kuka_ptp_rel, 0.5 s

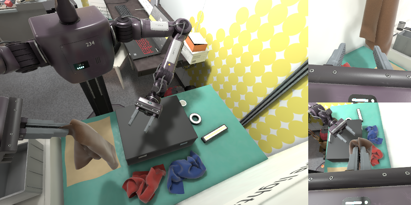R joints 132 49 -98 80 -71 54 68, 541 -153 528, 16 75 -64, 98 -21 0, 3. L joints 90 68 -114 123 14 5 76, 517 50 290, 53 -84 -9, -85 -53 0, 60. Torso joints 711. Base. Camera 764 -74 848, -46 35 -82, 55 83 6

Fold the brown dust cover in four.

R: PTP_REL {A1 2.08, A2 -5.14, A3 -4.10, A4 -8.33, A5 -1.74, A6 3.80, A7 -4.41}
R: GRIP(0.0)
L: PTP_REL {A1 -8.76, A2 -9.80, A3 0.08, A4 5.14, A5 16.60, A6 -27.66, A7 -10.67}
L: GRIP(50.8)
